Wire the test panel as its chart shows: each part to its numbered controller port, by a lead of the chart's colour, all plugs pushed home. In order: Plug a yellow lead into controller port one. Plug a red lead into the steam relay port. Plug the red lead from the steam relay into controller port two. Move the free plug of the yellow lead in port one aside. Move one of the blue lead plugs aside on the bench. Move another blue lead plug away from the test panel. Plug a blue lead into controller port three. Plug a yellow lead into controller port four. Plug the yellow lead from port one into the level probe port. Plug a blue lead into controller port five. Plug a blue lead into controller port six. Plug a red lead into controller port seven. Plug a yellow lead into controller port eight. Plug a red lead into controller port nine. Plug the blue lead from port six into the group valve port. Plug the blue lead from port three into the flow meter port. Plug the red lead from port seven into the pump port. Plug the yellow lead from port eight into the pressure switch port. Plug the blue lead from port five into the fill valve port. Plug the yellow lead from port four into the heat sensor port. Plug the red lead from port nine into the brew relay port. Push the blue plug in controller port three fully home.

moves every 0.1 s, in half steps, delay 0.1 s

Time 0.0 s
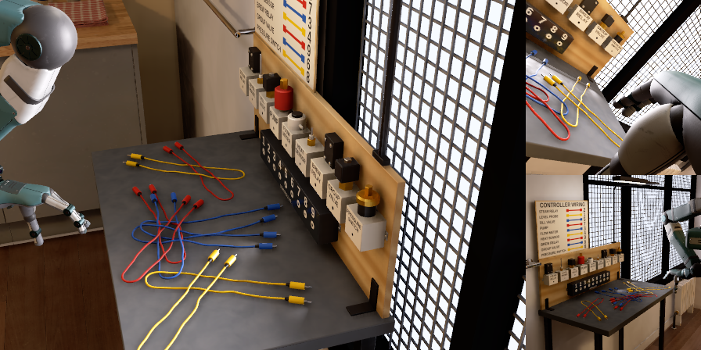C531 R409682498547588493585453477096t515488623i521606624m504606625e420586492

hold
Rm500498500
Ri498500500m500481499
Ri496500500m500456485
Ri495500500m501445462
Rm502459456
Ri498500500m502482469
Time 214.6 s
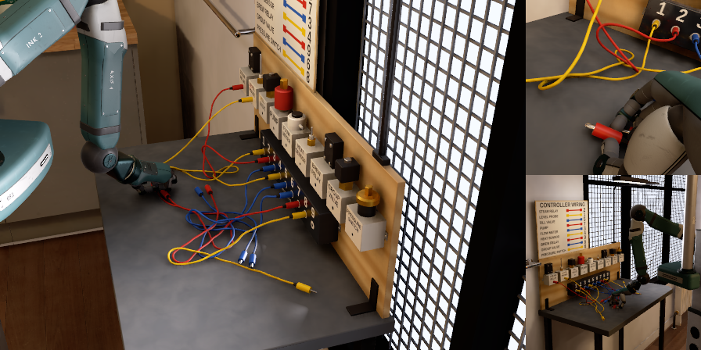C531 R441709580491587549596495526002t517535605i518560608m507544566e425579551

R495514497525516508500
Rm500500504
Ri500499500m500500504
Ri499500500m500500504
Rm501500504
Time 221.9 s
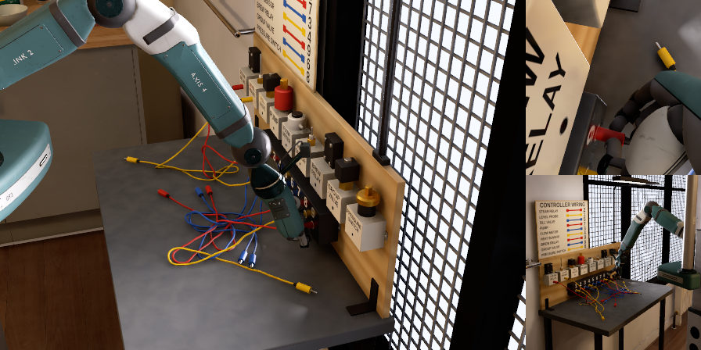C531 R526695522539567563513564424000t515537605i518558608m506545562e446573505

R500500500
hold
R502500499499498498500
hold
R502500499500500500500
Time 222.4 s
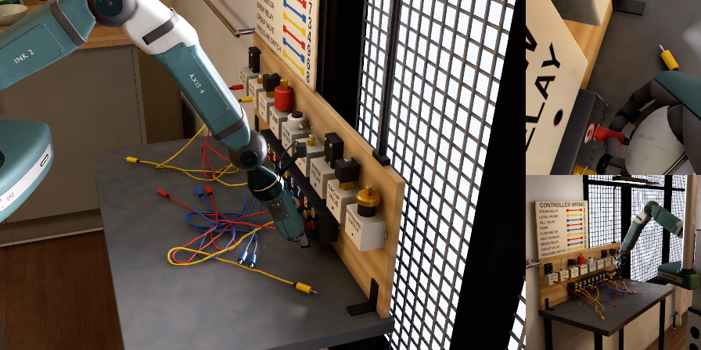C531 R526695522539566564519562424000t515537606i519558608m506545562e446573504

hold
hold
R500500500t504513494i503486490
R499500498t501504498i501495497
Rt500499500i500501500
R497498497t499496501i500503500
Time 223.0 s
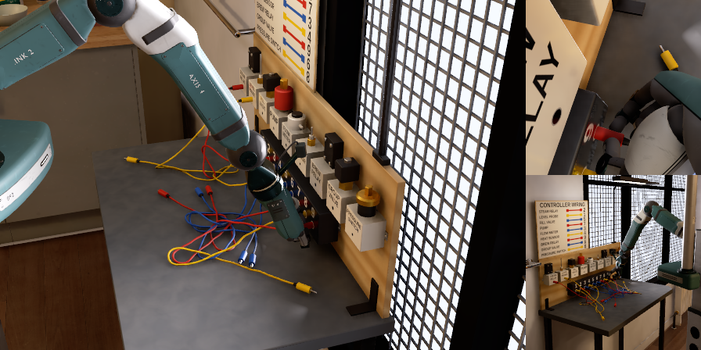C531 R526695522539566564519562424001t516536606i518558608m506545562e446573504

R488488489500502500500t499495501i499505500
R474474478t499484500i498518499m500499505
R455462467494492499500t499483507i497525511m500498507
R441458463486476499500t500481514i498520515m500498507
R433462462476456499500t500484515m500500506
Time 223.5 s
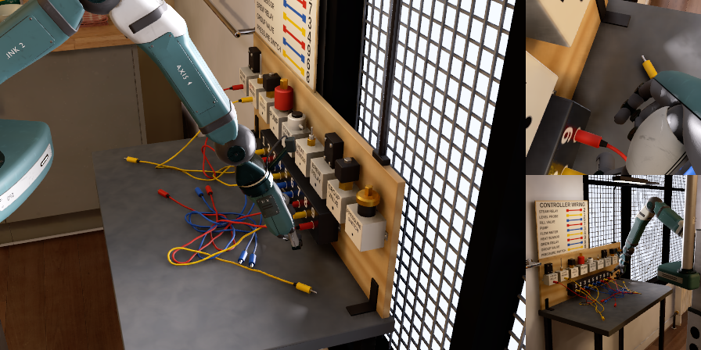C531 R520689517538568563521560423028t515519611i515581615m506544568e442567502

R430468465467440498500i500505506m500500505
R433476472462428498500i500503502
R441486479459420497500t501498501
R449494488458414499500t500498500
R454498494456410500500
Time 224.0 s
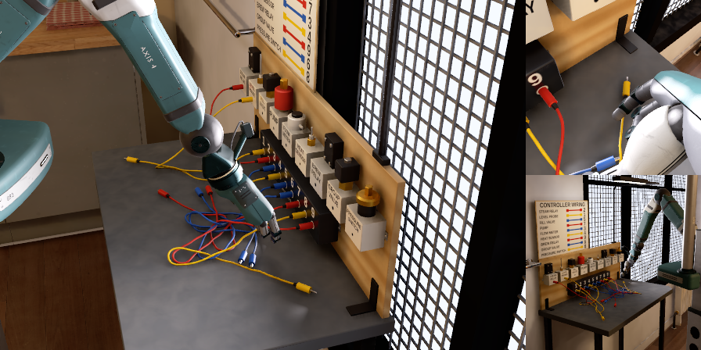C531 R502684508505586551566535434045t515506623i515589624m506543574e432555497

R456500497455406498500
R458504499455404498500
R459516500455408498500
R464528501459414497500
R473546502466428499500
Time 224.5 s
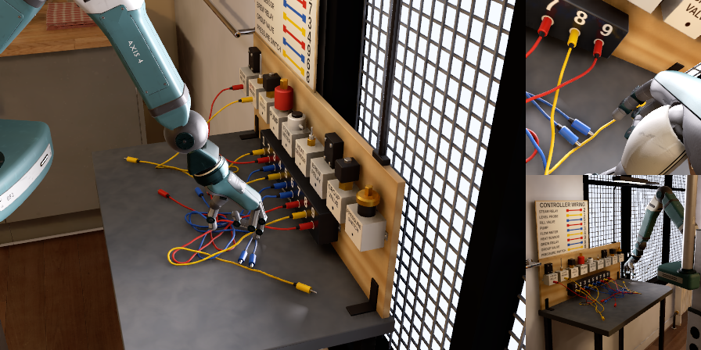C531 R490686505483598507598518494047t515504623i515589624m506543574e428552497

R486554501473444499500
R492550499482460500500
R494538499487474500500
R496520501494486499500
hold
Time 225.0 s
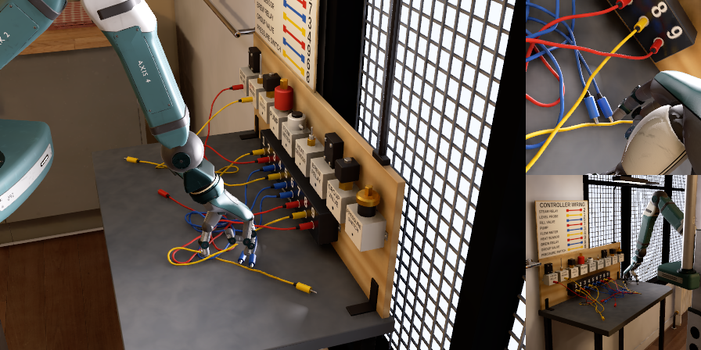C531 R487697504486597481593519530047t515504623i515589624m506543574e435558499

hold
R500500500500500500500
R500502500
R498512501
R497522503
R498526501
R501524502
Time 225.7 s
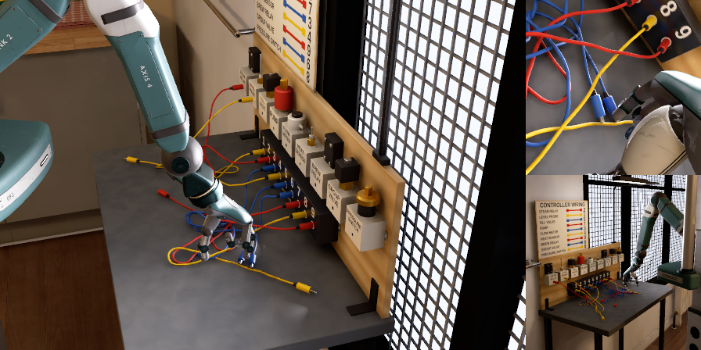C531 R487700504486597481593519531047t515504623i515589624m506543574e437561500

R511516504500498500500
R524506507
R529500507
R529500507
R519500505
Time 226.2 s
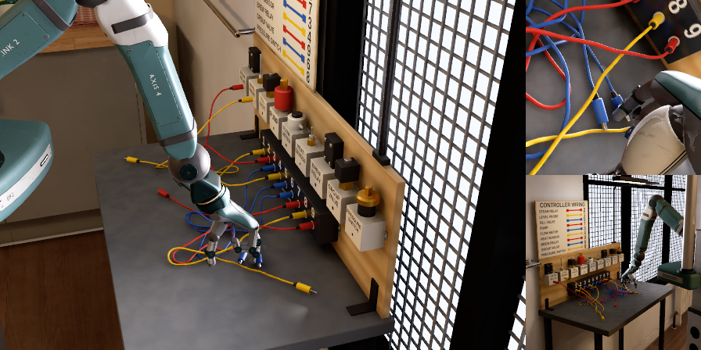C531 R490703506486597481593519532047t515504623i515588624m506543574e440564500

hold
hold
Ri500501500
R500498500t501502498i500497495
R503490500t501508492i501489484
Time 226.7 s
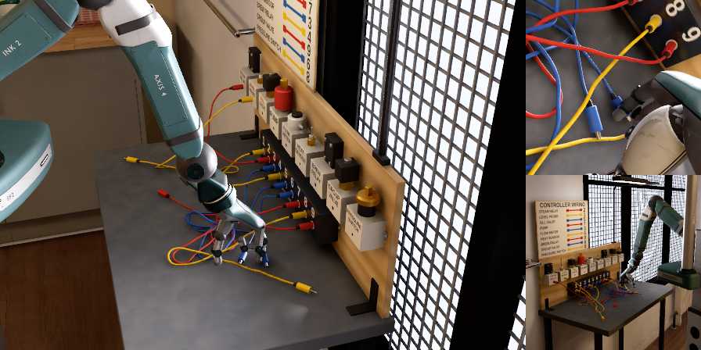C531 R493703506487597481593519532047t515504623i515589624m506543574e441565501

R506482501502504496500t501511484i501489485
R511484501505508493500t501511486i501491490
R516492500506512492500t500509491i501491497
R518500500506512492500t500509497i501489499
R520502502508512491500t501511499i501495500
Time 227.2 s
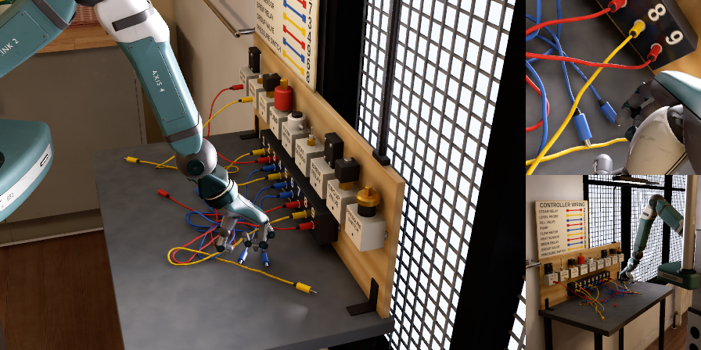C531 R496700507490598485595514526023t516519607i517571608m506543574e439563501

R520504502508512491500t501507500i500498500
R520504502508512491500t500500499i501496498m500500499
R518506500508512491500t500496500i500497500m500500501
R517508502508512491500t500501500m500500501
R517510502508512491500
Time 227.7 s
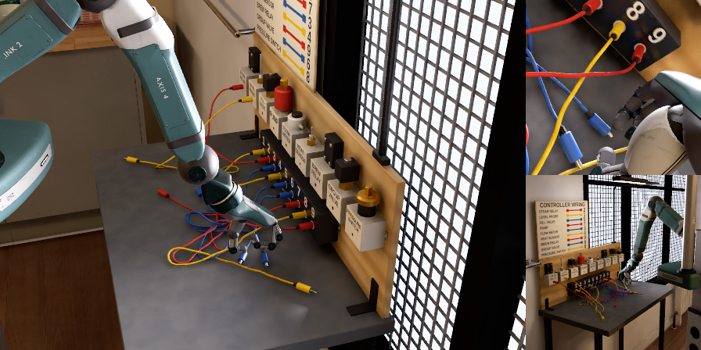C531 R501702507496600493598505517015t517524606i518565607m506543574e441566500

R518508500508512491500t501504500
R518508500508510491500t500505498i501494498m500500498
R517508502508510491500t500501500i500500499m500501500
Ri500501500
R503502500m500500501
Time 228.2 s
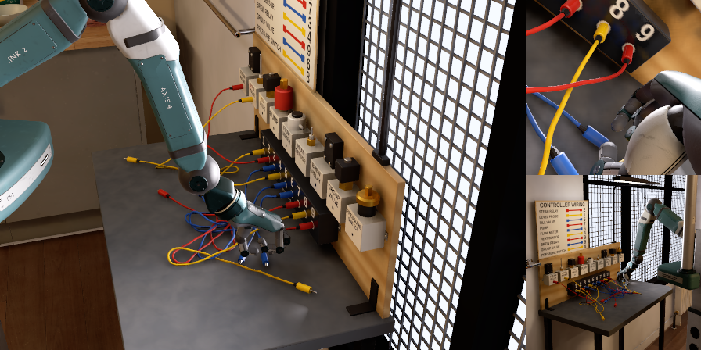C531 R506704508503600500600497507008t517530606i518563607m506543573e444569500

hold
hold
R503508500494494499500
R507518502492488499500
R507526502492488499500
R504528502
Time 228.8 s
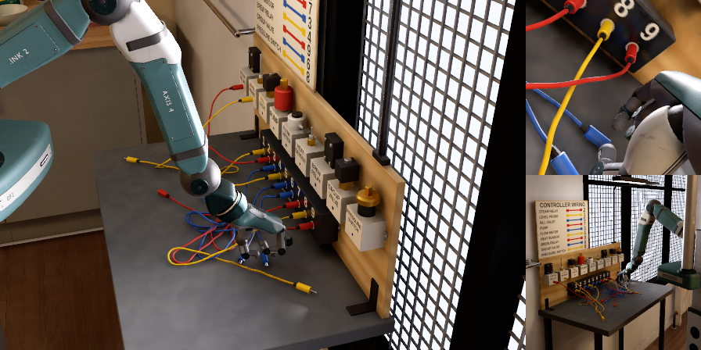C531 R506706508504600497599497511010t517529607i518565607m506543574e445571501

R498520510499496498500
R495508519500496500500
R496502517500496500500
R498504507
R500504500
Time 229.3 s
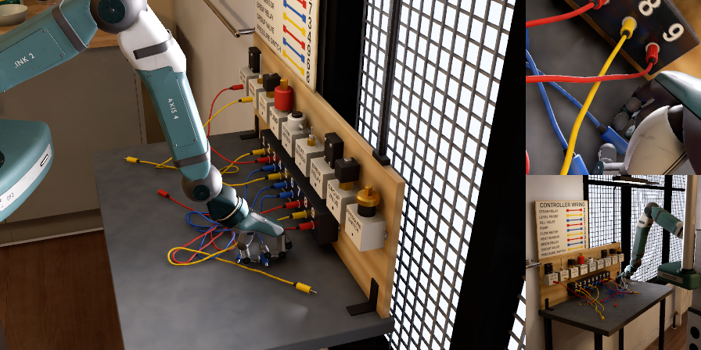C531 R506710511504600495599497516010t517529606i518565607m506543574e447575502

hold
hold
R500504500t501503499i500497499
Rt502511496i502490496m500500497
Rt502517492i503484492
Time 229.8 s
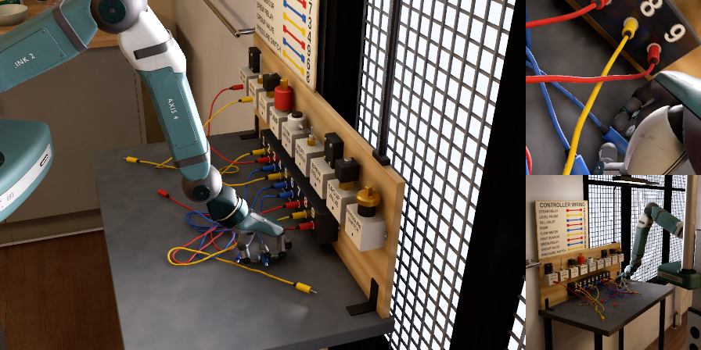C531 R506710511504600495599497516008t517530605i518563607m506543574e447575502

R500502497496496498500t502517492i503485492m500500497
R501500489479474494500t501513494i502488494m500500497
R502498480460452489500t501511496i502489495m500500497
R501500479449442482500t501509496i502490495m500500497
R500500482450444477500t501506497i501492496m500500497
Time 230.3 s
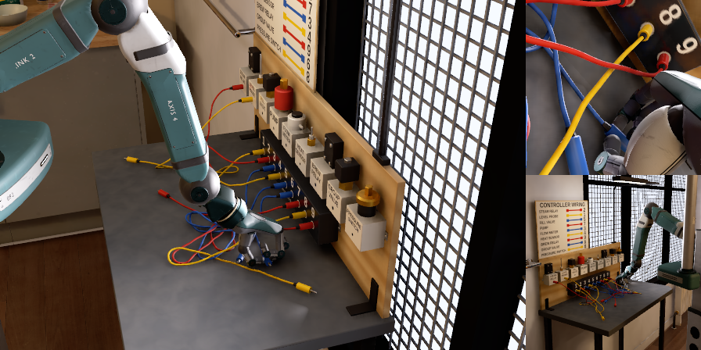C531 R507710508513597479592496538000t518538604i518559606m506543569e447575502

R500502484453450471500t501503499i501495498m500500497
R499504486457458470500i501495499m500500497
R498504491472474479500t500502500i501497500m500500497
Rt499501501i500497500m500501498
R500506497i500498500
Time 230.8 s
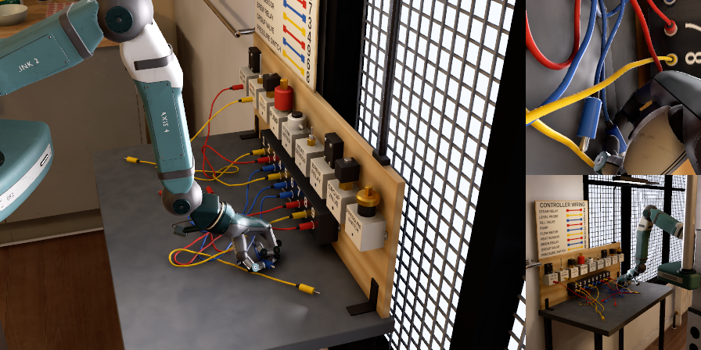C531 R508709505543580458573496568000t519536604i519559607m506543564e449579503

Rt500500501i500499500m500501501
Rt500500501m500500503
Rt500499501m500500504
Rm500499504
Rt500504499i500495499m500500504
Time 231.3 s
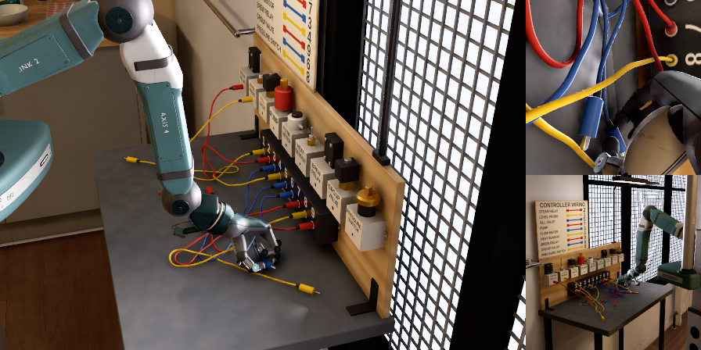C531 R508709505544580458573496568001t518536605i519560607m506544567e449579503

Rt501510496i502490496m500500501
Rt502517491i503484491m500500498
Rt502517490i503483490m500500497
Rm500500497
Rm500500497
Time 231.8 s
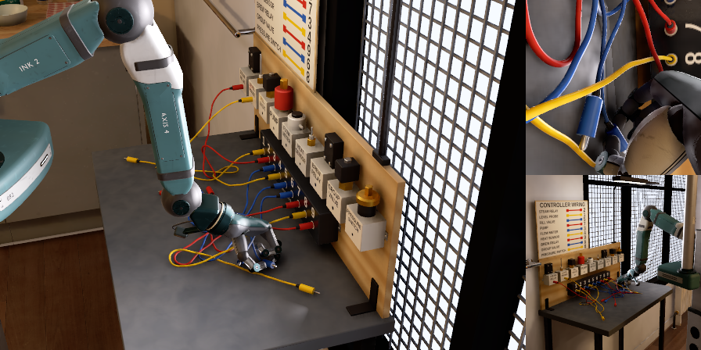C531 R508709505544580458573496568000t518538604i520559607m506544567e449579503

R497504497
R497500497m500501498
R496492495
R498482494
R498474491500502500500
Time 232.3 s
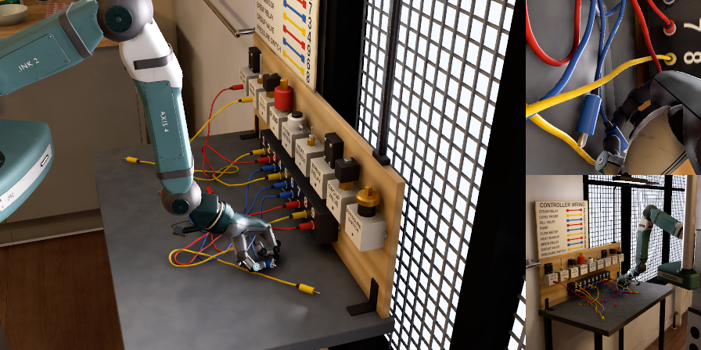C531 R508708504543580458573496568000t517538604i520559607m506545563e449578503

R497470487
R495476488500502500500
hold
hold
hold
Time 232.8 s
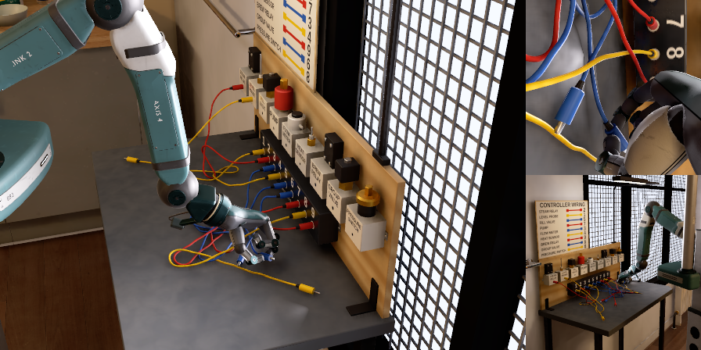C531 R507702502543580457574496567000t517538604i520559607m506545563e446573501

R494498477498504501500
R487496449498510501500
R479492421497514503500
R475486407493514504500
R478472407483506511500
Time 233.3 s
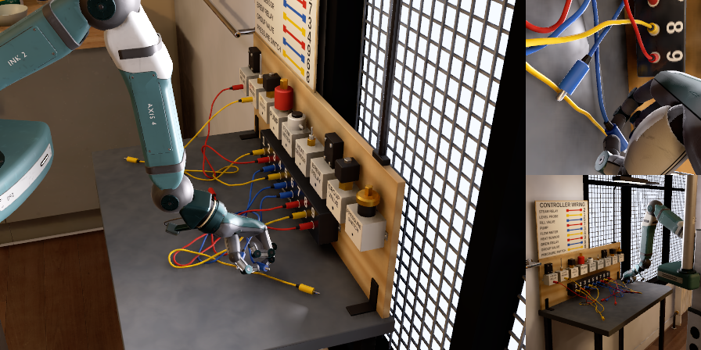C531 R504701491539579453578499562000t518538604i520559607m506545563e446572496

R488456419476494517500
R498442444469478525500
R506432467463466530500
R513428484463456533500
R518428493463450533500
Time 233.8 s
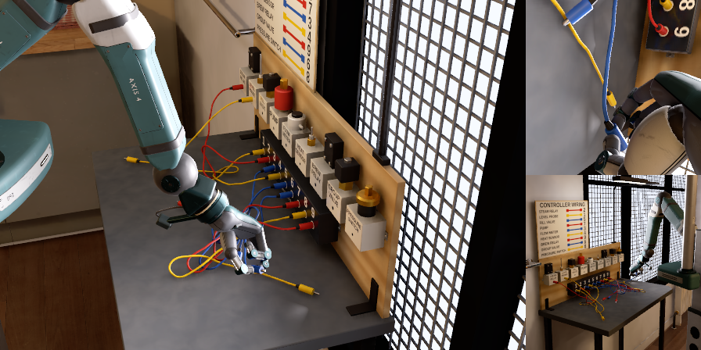C531 R502688476533572439566529570000t518538604i520559607m506545563e436560489

R525434505465446534500
R533440515468442534500
R541450528471440531500
R549460540474440529500
R555470548479440528500
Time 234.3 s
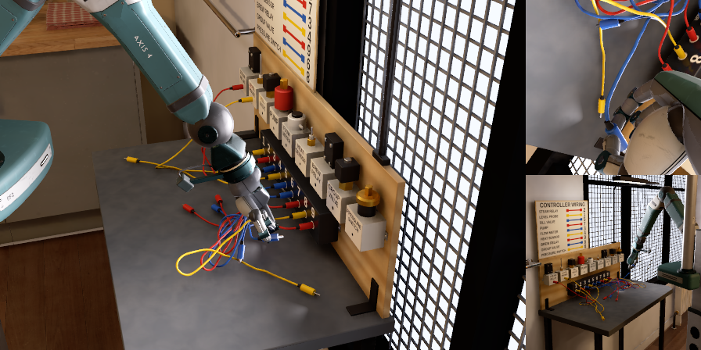C531 R510673479546565439516562577000t518538604i520559607m506545563e428552492

R559478553480442526500
R563488549485450520500
R563498542490462513500
R554506528495480507500
R541510518
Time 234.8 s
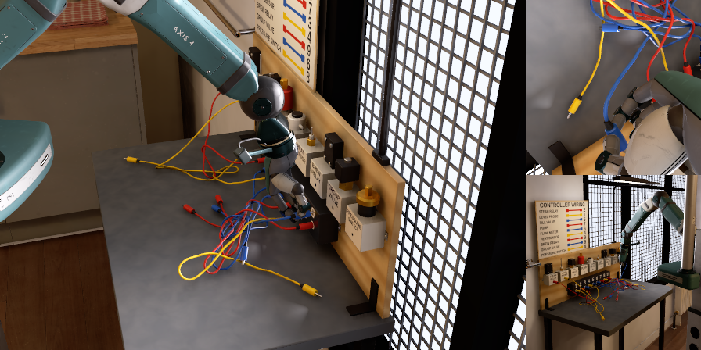C531 R525670491557566452474571566000t518538604i520559607m506545563e435558497

R523508509500498500500
hold
R501498502
R500498500500500500500
hold
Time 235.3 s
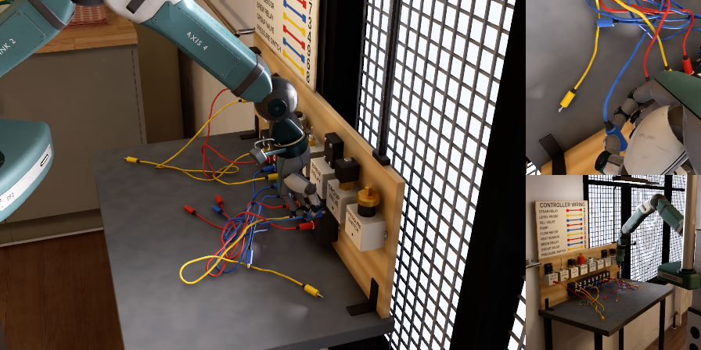C531 R530671493558566452472571565000t518538604i520559607m506545563e439563498

hold
hold
hold
hold
hold
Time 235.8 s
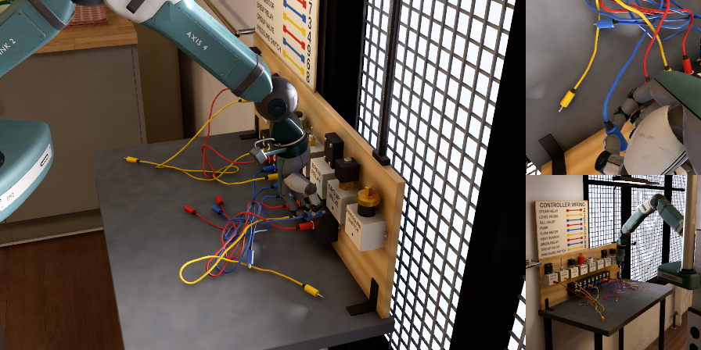C531 R530671493558566452472571565000t518538604i520559607m506545563e439563498

hold
R500500500
R501500502
R507498505500498500500
R513496510499496498500
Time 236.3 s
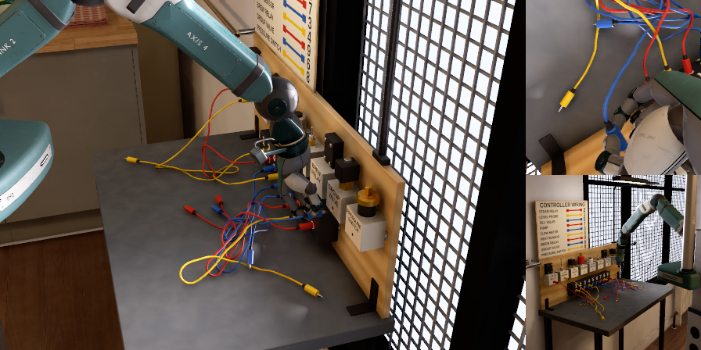C531 R530671493558566452472571565000t518538604i520559607m506545563e439563498

R513498510499496498500
R511500507
R511500504
R513498503
R509498505
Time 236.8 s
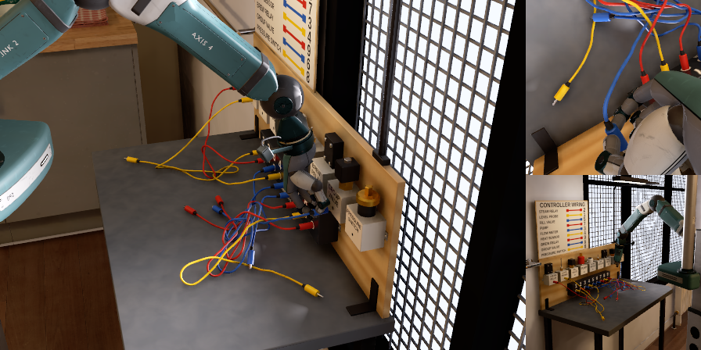C531 R533670495559566453472571564000t518538604i520559607m506545563e440564499

R507498505500500500500
R504500505
hold
hold
hold
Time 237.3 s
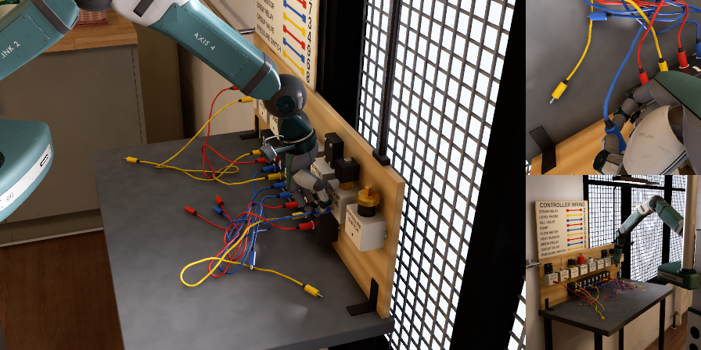C531 R534670495559566453472571565000t519538605i520559607m506545563e441565499

hold
R503500503498492494500
R503498503497488490500
R505496503496488493500
R511496504497492500500
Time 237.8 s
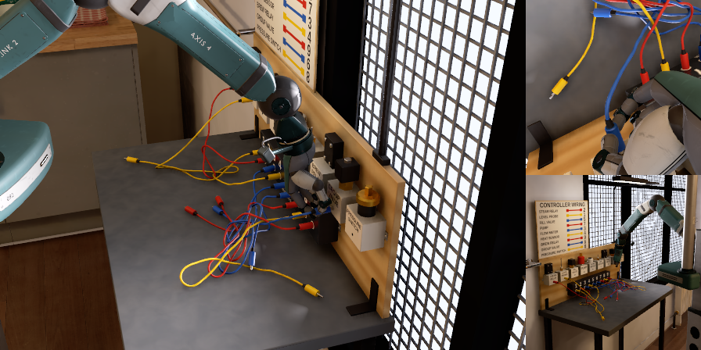C531 R534670496564563456472573562000t520538605i520559607m506545563e440564499

R515496506
R518496506498496501500
R518496506
R521496506
R522496508
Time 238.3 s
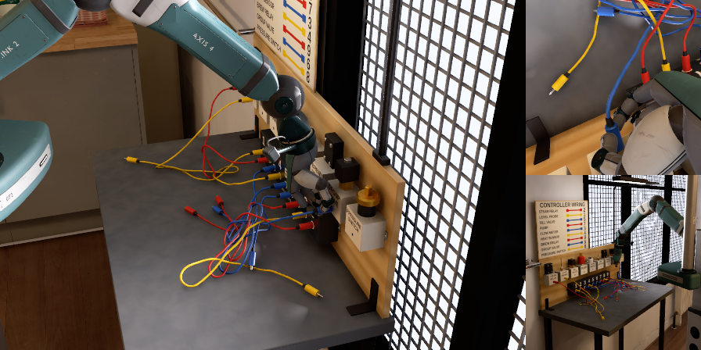C531 R536670496565563457469573560000t521538605i520559607m506545563e441565499

R519496508
R521496506
R518496506
R510498502500502497500
R501498502502504496500
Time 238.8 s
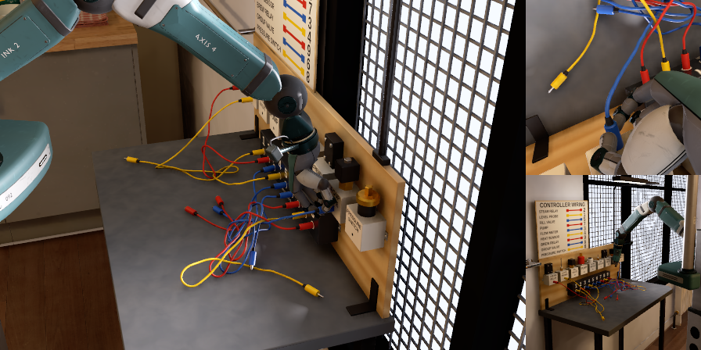C531 R536670497565563457468573560000t522538604i520559606m506545563e441566500

R500498500
hold
hold
R501498502t500513493i501487493
R500498500t500504498i500495498
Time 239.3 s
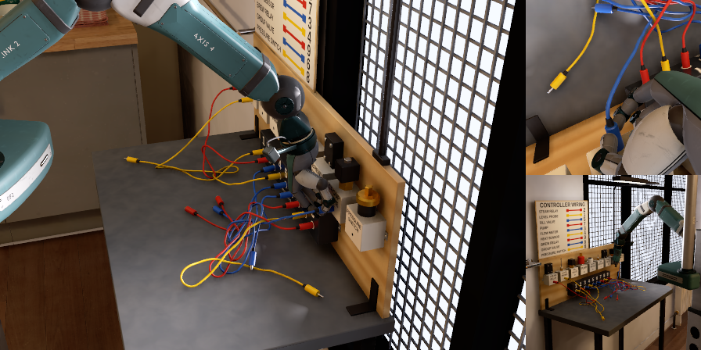C531 R536670497565563457470573561000t521538605i520559607m506545563e441565500

Rt500499500i500501500
R497496500t500497501i499503500
R485486504t500495501i500504499
R465476508502500499500t500495501
R441470504506512498500
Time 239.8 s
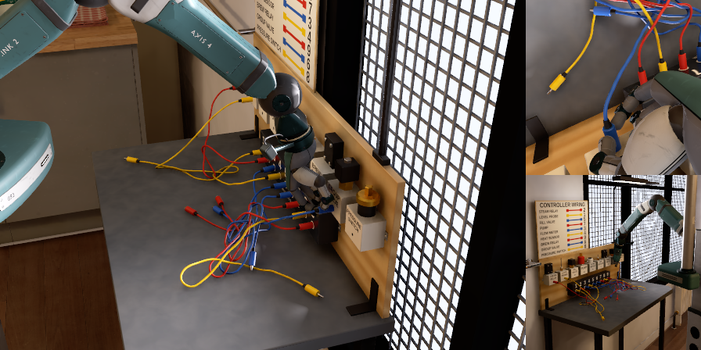C531 R534668497565562457471573561005t521533606i520563607m506545563e439563500

R422472497510528497500t499498499i499501500m500499503
R412486487519548495500t498498500i498501501m500499506
R409500481525566493500m500499507
R422512484534580491500t498498501m500500506
R438520491538588490500m500500505
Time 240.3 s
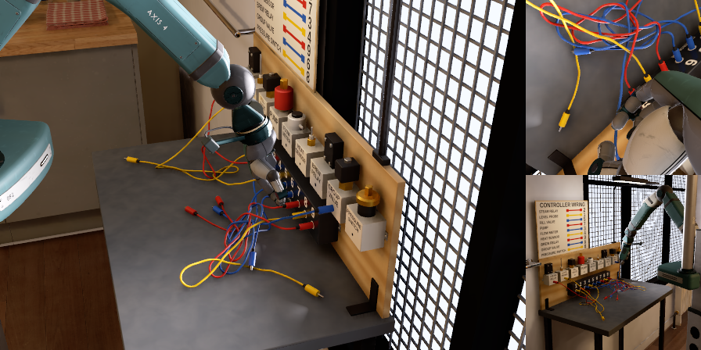C531 R513665494550567445501563577009t519530606i518564607m506543570e427551498

R459530497542590489500
R473536502547594488500
R480536504550594488500m500500501
R480538504552594488500
R480538504554592487500
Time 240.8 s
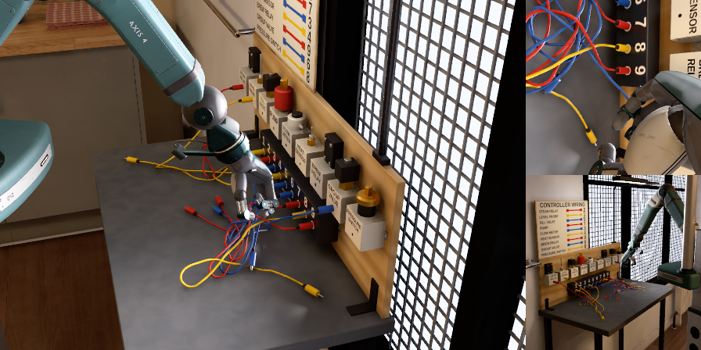C531 R503673494512586451569528567010t518529606i518564607m506543574e424549497

R481542502555590486500
R485552507553580485500
R488564510548570486500
R493566514541554490500
R497562515532540492500
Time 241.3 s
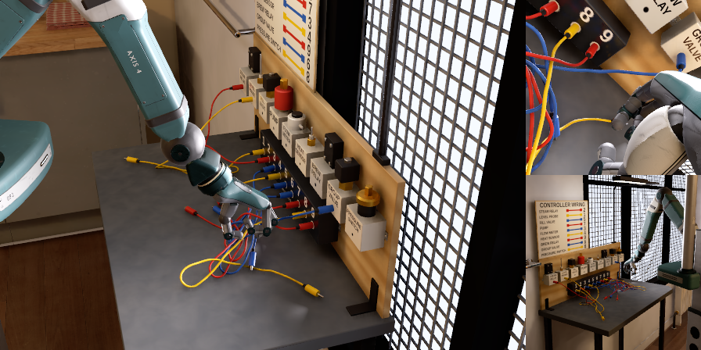C531 R498687497500600491599500510010t518529606i518564607m506543574e430554495

R499552514523528494500
R499538511515518496500
R499520506507508496500
hold
R500500500
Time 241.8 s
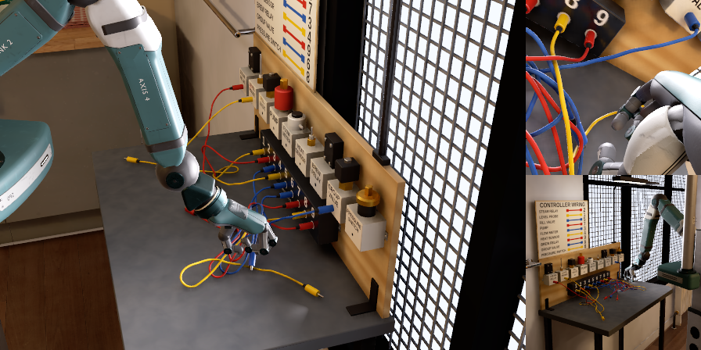C531 R498697500504600506600496492010t518529606i518564607m506543574e439562495

R500500500500500500500
R500500500500500503500t499494500i499506500
R496498495498496507500t497485505i497518506
R492498494493492511500t498482512i498521516
R490498490491490515500t498483515
R490498490491488515500
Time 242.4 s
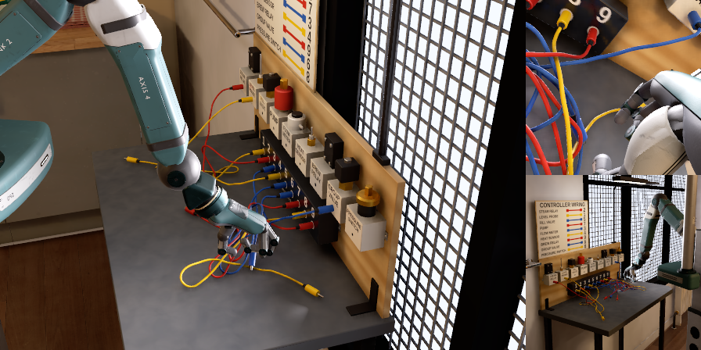C531 R497697499500600504600500494031t516516612i515581616m506543574e438562495

R490498490493488516500i500503502
R490498490493488516500
R491498492493488516500t500499500
R489498493493486516500t500498500
R488500495493486516500
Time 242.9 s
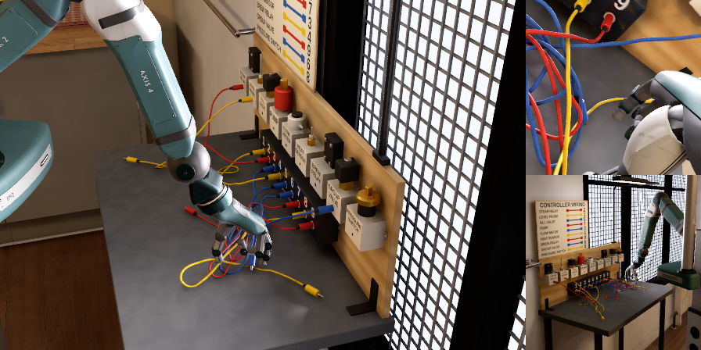C531 R494697497486599496599514504045t515506623i515589624m506543574e437560494

R488502495493486516500
R489504496494486515500
R487504497496486517500
R487506497496484517500
R486508499496484517500
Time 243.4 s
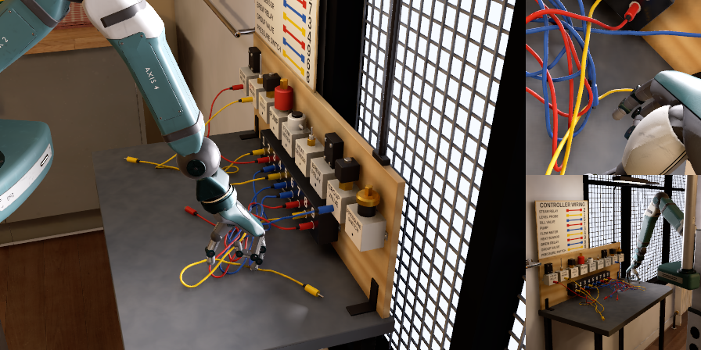C531 R490697495474596488595528515047t515504623i515589624m506543574e437560494

R489514499497488513500
R492516499499492508500
R496512498498496504500
R500504500
R500500500500500500500
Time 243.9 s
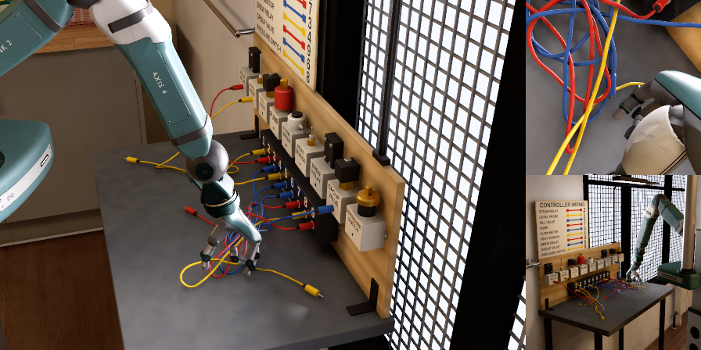C531 R488700495466592482590537523047t515504623i515589624m506543574e439563494

hold
R501500502
R498502510500498500500
R494502518500496500500
R492502522500494500500
R492500522500494500500
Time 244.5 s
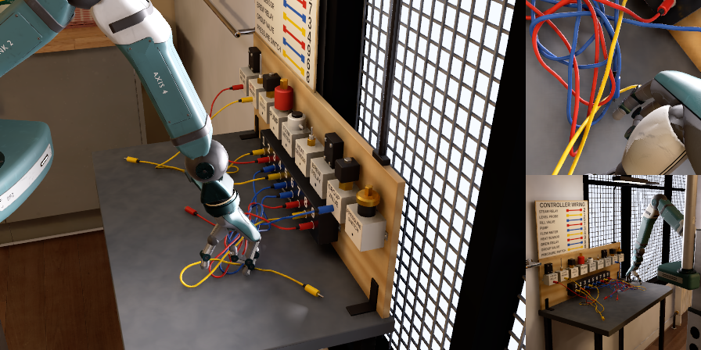C531 R487700496466592482590537524047t515504623i515589624m506543574e439563495

R498502523500494500500
R505500522500494500500
R514500517
R519500510500498500500
R522500508
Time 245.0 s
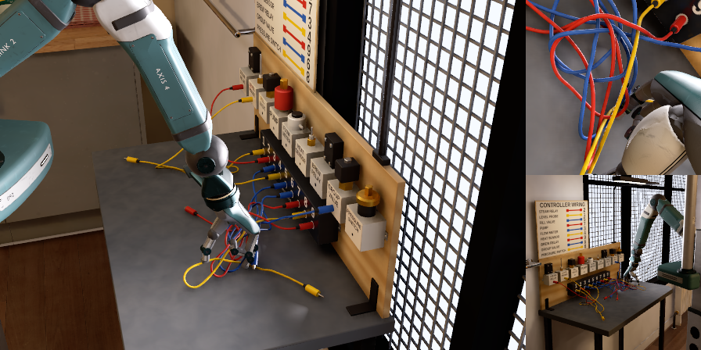C531 R487701501467592480588537528047t515504623i515589624m506543574e439563498

R522500508
R524500507500498500500
R525500505
R524500504i499500500
R521500503
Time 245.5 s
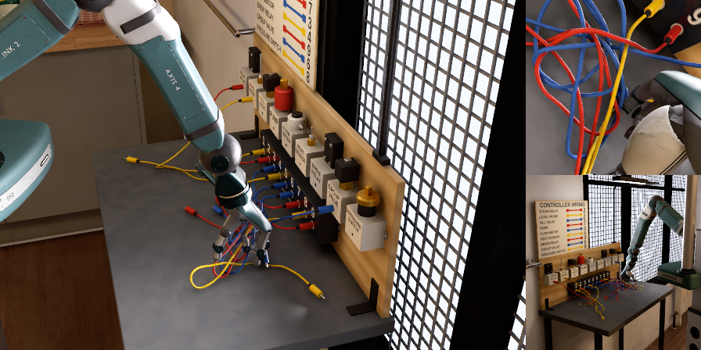C531 R493701503467592480588538529047t515504623i515589624m506543574e441565499

R513500503
Ri500501500
R501500502
Ri501501500
hold
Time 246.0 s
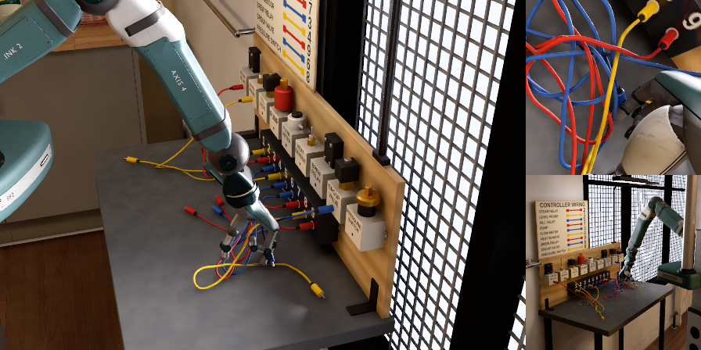C531 R496701504467592480588537529047t515504623i514589624m506543574e442567499

hold
hold
hold
R502494490500504500500t500502499i500498496
R505488481500508497500t501508493i501489484
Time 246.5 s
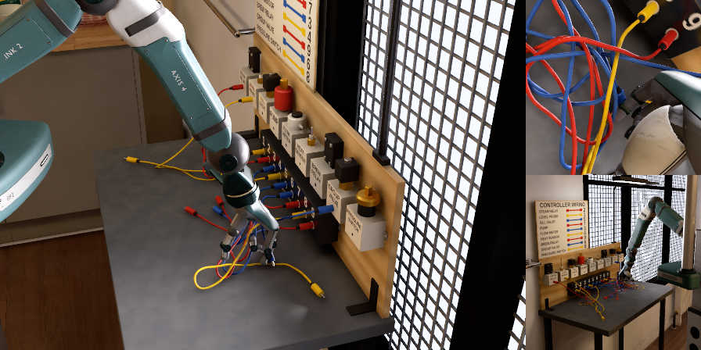C531 R496701504467592480588537529047t515504623i515589624m506543574e442567499

R509488480502512493500t501512484i501489484
R509494485504514489500t501510485i501491489
R511500491504516486500t500509490i501491497
R509502492506516485500t500509497i501489500
R508502494506516485500i500499500
